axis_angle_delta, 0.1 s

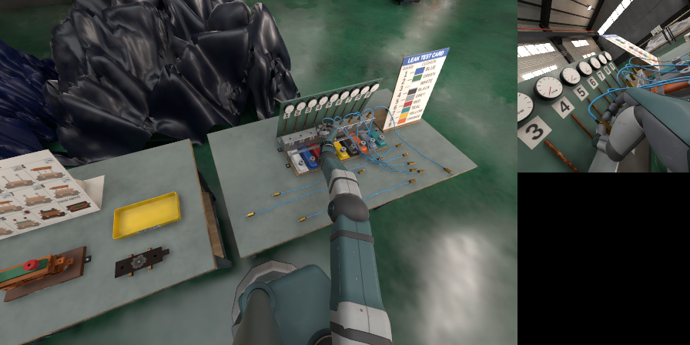R 500 762 900, -8 98 -16, 99 9 4, 2, tips 19 35 107, 19 59 107, 6 45 62. Base. Head 70 60. Camera -38 236 1565, 17 47 -87, 94 -34 0

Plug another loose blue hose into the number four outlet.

position: 0.1 -0.7 -0.3; rotation: -1.00 -0.08 0.00 5.8; gripper: 0.0; thumb: 0.1 1.8 -1.1; index: 0.3 -1.8 -1.3; middle: 0.0 0.0 0.0
base: 0.0 0.0 0.0
